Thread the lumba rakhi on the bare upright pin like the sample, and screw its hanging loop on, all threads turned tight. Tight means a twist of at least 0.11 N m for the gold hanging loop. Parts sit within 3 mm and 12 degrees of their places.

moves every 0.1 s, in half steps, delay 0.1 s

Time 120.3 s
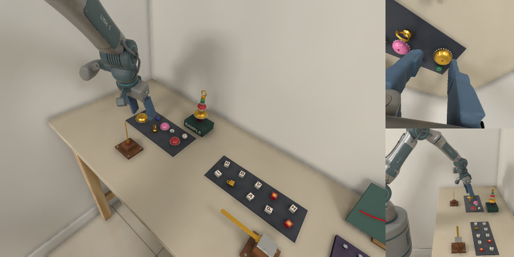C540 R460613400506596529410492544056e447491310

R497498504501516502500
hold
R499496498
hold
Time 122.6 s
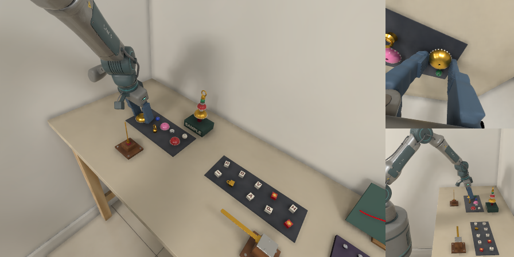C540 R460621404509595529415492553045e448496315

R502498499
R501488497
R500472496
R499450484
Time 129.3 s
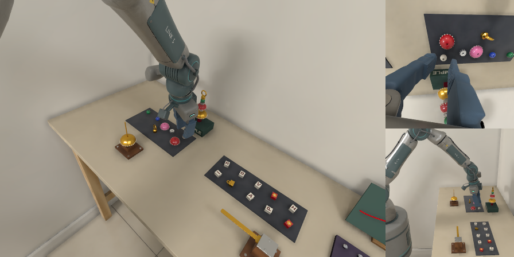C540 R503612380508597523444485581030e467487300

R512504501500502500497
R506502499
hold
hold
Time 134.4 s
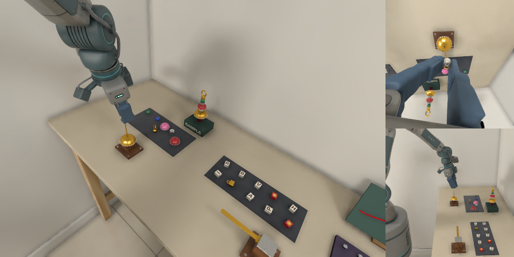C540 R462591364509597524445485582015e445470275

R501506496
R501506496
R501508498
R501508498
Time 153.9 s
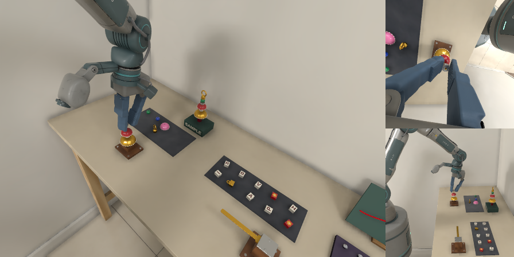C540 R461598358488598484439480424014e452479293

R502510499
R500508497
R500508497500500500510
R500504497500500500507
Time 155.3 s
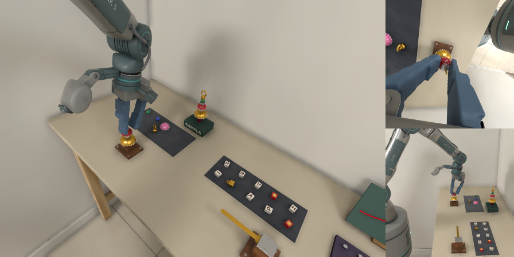C540 R461601358488598484439480424021e452480294

R498450504500510500500
R502444519500526500500
R506462543500554503500
R509486567497582505503
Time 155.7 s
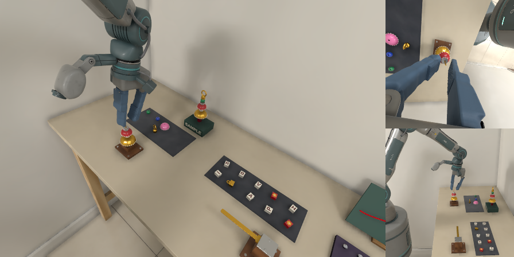C540 R461592359487598485432480430021e452478291

R511510579498598506503
R507524580499602506500
R507534576502604507500
R509544575503604507500
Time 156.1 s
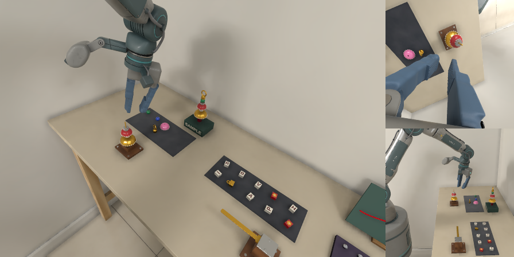C540 R463594377476597498403476496024e457485301

R511548574504604506500
R511548573505602505500
R512546573506600504500
R511546569507596503500
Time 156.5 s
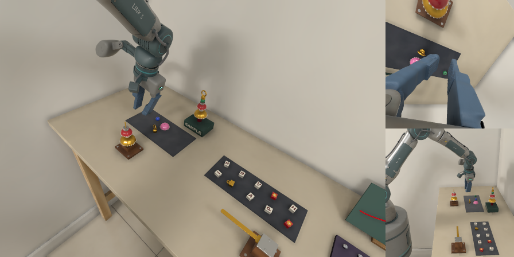C540 R465604393478596517428473563024e458490307

R512540560507584502500
R510530547506568499500
R507520533505550498500
R504514523504534500500
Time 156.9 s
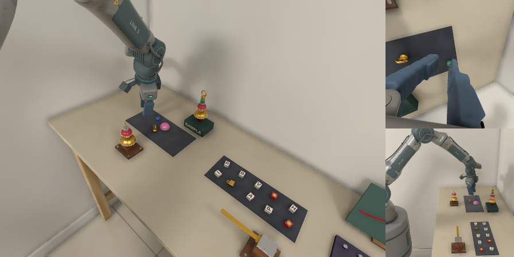C540 R467612406491595528474470592024e456495313

R504508514504520499500
R502504507502512499500
hold
hold
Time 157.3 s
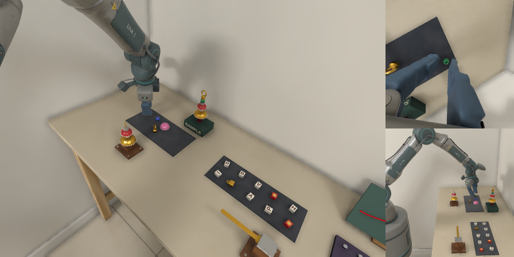C540 R468615409496595531487469594024e455496314

R500496498
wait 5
R503496496
hold
hold
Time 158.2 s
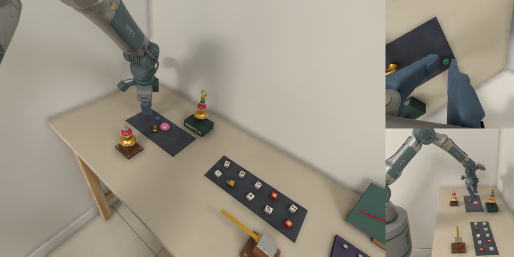C540 R468614409496595531487469594024e455496314

R500498498
hold
R500498498
R500508502
R501518506502500500496
R500526508
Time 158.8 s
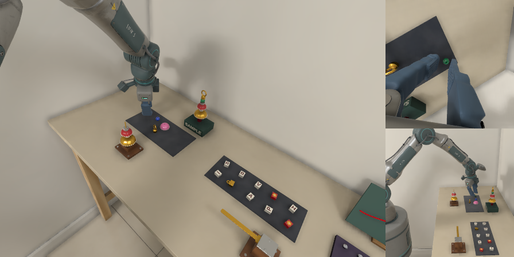C540 R468616409496595531487469594024e455498315

R501524504502500500492
R500520502500500500500
R500514500
R500506498
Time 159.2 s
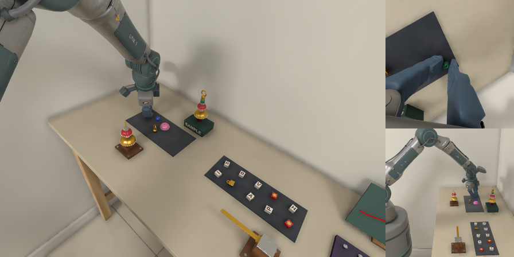C540 R468621411496595532487468594016e456500317

R500500498502500500495
hold
hold
hold
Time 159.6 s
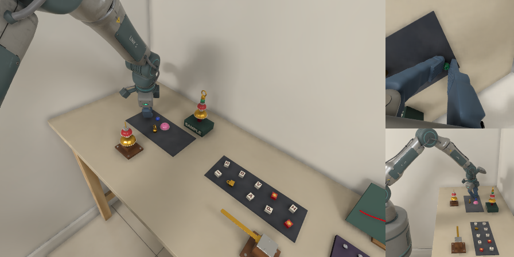C540 R468622411496595532487468594014e456501318

R501484496500500500497
R500468492
R497448473
R494438450
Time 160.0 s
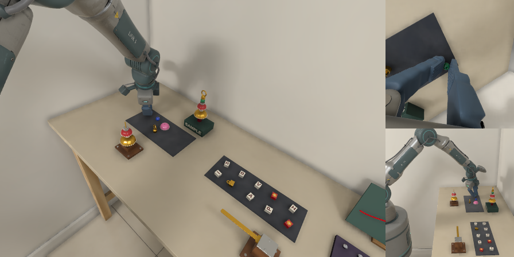C540 R468618410496595532487468594013e456499316

R492430429
R490432418
R491434414
R491436412
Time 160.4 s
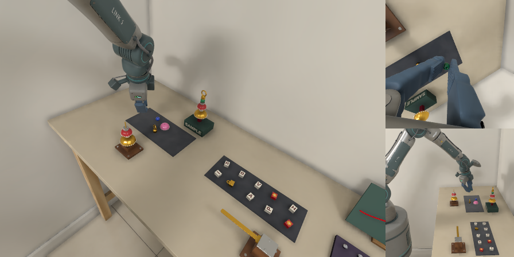C540 R466604395496594533487467594013e453486303

R490442408
R489450406
R488464408
R489476416
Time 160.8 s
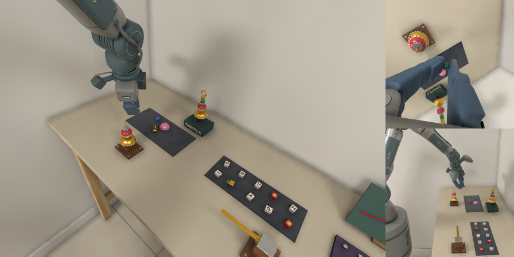C540 R463592373496594533487467593013e449472280

R493486435
R495492454
R498498471
R498498481
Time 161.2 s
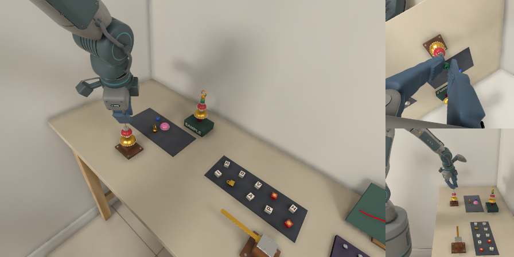C540 R462591363496595532487467594013e448469272

hold
hold
hold
hold
hold
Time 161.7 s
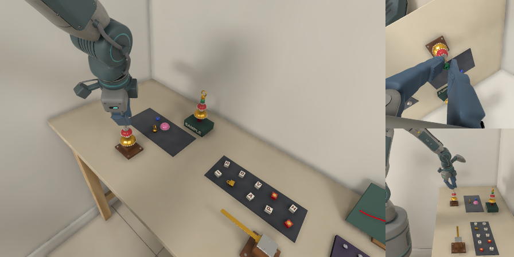C540 R462591362495595532487468594013e448469271

R498498500
R496500501
R495502503
R495504503
R496506501
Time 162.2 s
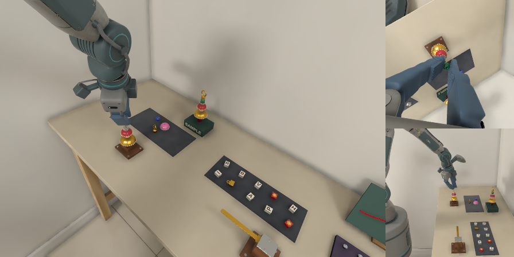C540 R461592363495595532487468594013e447469272

R496508499
R498508498
R500508498
R500508498
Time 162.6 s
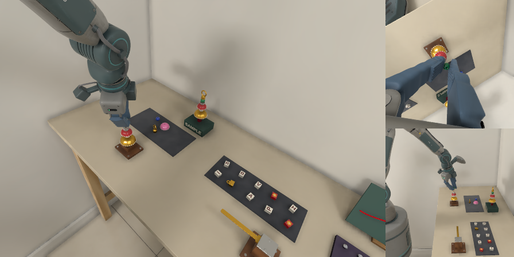C540 R460594363495595532487468594013e448469274

R500508498
R500506498
R501506496
R501508496
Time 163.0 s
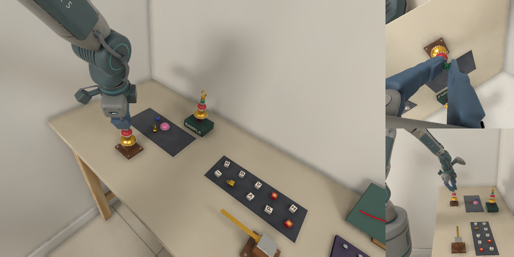C540 R460596363495595532487468594013e448470275

R500508498
R500508498
R500508498
R500506498500500500508
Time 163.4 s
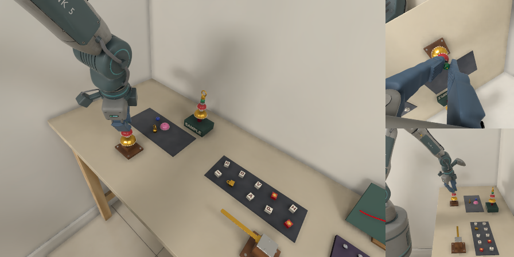C540 R461598363495595532487468594013e448471277

hold
hold
hold
hold
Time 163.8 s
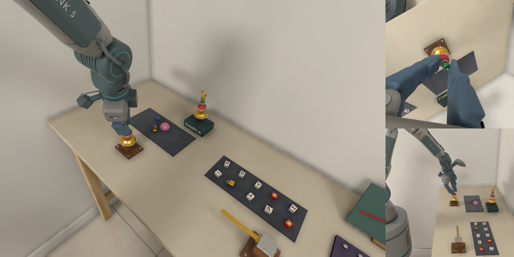C540 R461599363495595532487468594021e448471277

hold
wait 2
R498482500
R499468504500500500503
R507456514496494499503
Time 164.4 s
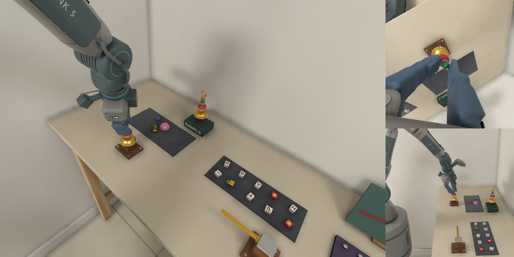C540 R460598363495595532487468594021e448471277

R518456524492486498505
R528484539486478497500
R536518548481470495503
R539552553477464493500
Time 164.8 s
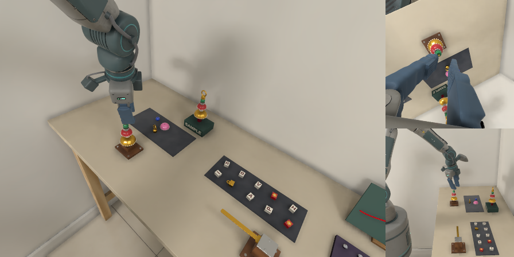C540 R465591370494597524475476594029e451474284

R538566549477462492503
R534568542480464490500
R531560537483468489500
R524544527489474491500
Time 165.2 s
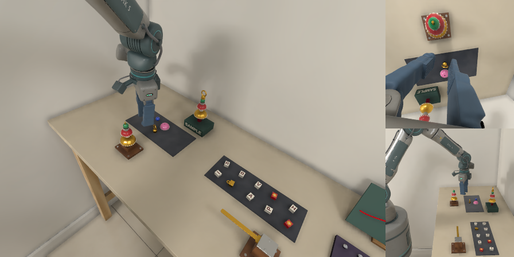C540 R473605381496600505450493586032e456487304

R518530521493482493500
R510514510496490495500
R505508504
R502502501500498500500
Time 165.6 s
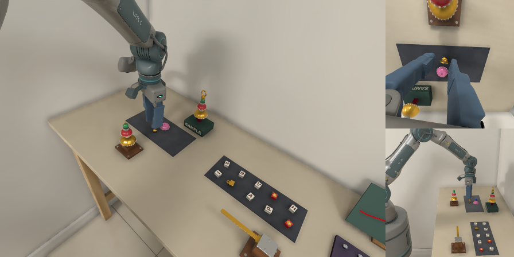C540 R476611385500600499440501580032e457492310

hold
R501498498
hold
hold
hold
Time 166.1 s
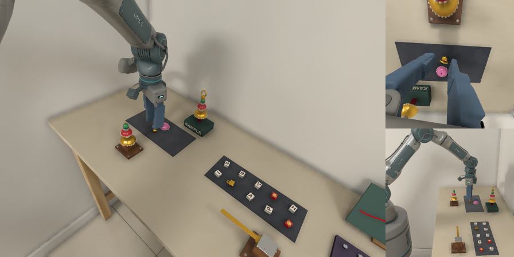C540 R476612385500600499439501579032e457493310

R501510498501502498500
R504524498501502498496
R505532496
R504528495501502498496
R502518497
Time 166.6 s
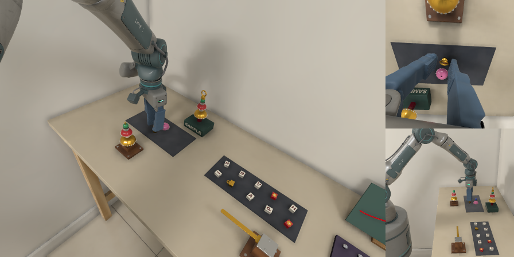C540 R477617385500600499440501580027e458495312

R501510496
hold
hold
hold
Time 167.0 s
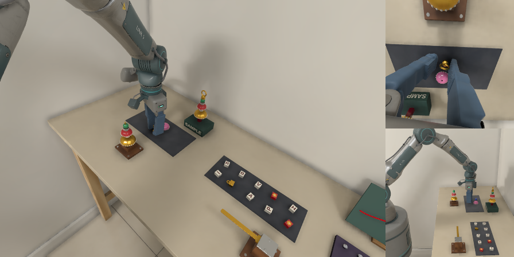C540 R477619385501600500441501580028e458496313

R501498498502500501488
hold
hold
R500496497
